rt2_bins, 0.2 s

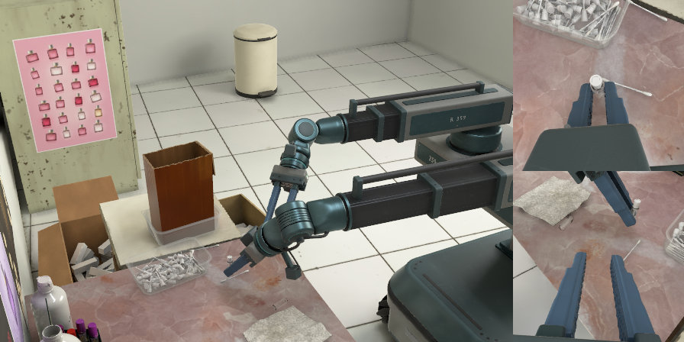R 687 -85 602, 59 59 -56, 71 -71 0, 26. L 817 -28 554, 35 -55 -76, -83 -55 1, 12. Camera 1178 987 1413, -33 -80 -50, -92 39 -2

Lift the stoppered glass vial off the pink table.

0 128 128 144 128 128 128 174 129 128 144 127 128 128 255
